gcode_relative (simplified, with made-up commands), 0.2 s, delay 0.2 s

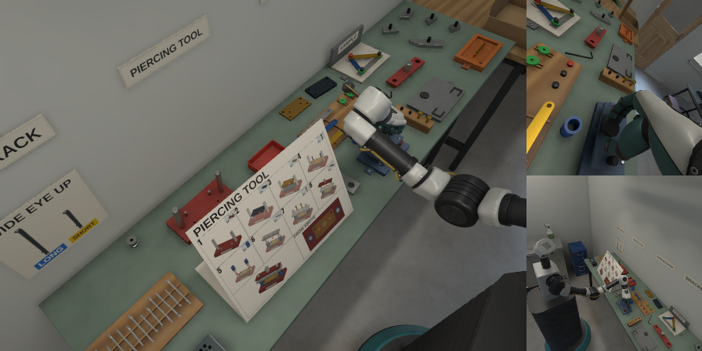R 557 -400 74, 0 0 -100, -32 -95 0, 31, tips 15 24 124, 24 70 125, 6 69 125, -10 40 66, -21 39 60. Base. Camera 397 401 917, 35 -46 -82, -82 -58 -2

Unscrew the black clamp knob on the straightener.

G91 G1 X-0.9 Y0.4 Z-0.4 A0.2 B0.0 C22.7 S29.3
M100 (thumb) 0.2 -1.1 1.1
M100 (index) 0.2 -1.4 0.1
M100 (middle) 0.9 -2.8 0.3
